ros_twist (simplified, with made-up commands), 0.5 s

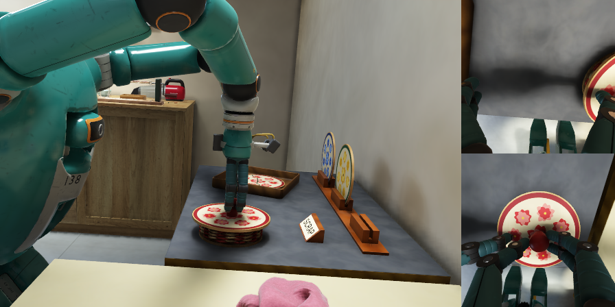R 468 -43 71, 0 0 -100, 14 -99 0, 25, tips 0 -22 145, 12 20 146, -12 21 146. L 462 108 46, 0 6 -100, 1 -100 -6, 126, tips 0 95 132, 12 -93 134, -12 -94 134. Base. Camera 486 -883 338, -3 98 -20, 100 5 6

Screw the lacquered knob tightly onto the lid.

right_twist: {linear: {x: -0.002, y: 0.000, z: 0.004}, angular: {x: 0.01, y: 0.00, z: 1.24}}
right_gripper: {position: 0.047}
right_thumb: {thumb_x: 0.000, thumb_y: -0.023, thumb_z: 0.001}
right_index: {index_x: 0.000, index_y: 0.021, index_z: 0.000}
right_middle: {middle_x: 0.000, middle_y: 0.020, middle_z: 0.000}
left_twist: {linear: {x: 0.000, y: 0.000, z: 0.000}, angular: {x: 0.00, y: 0.00, z: 0.00}}
left_gripper: {position: 0.126}
left_thumb: {thumb_x: 0.000, thumb_y: -0.002, thumb_z: 0.000}
left_index: {index_x: 0.000, index_y: 0.000, index_z: 0.000}
left_middle: {middle_x: 0.000, middle_y: 0.000, middle_z: 0.000}
cmd_vel: {linear: {x: 0.000, y: 0.000}, angular: {z: 0.000}}
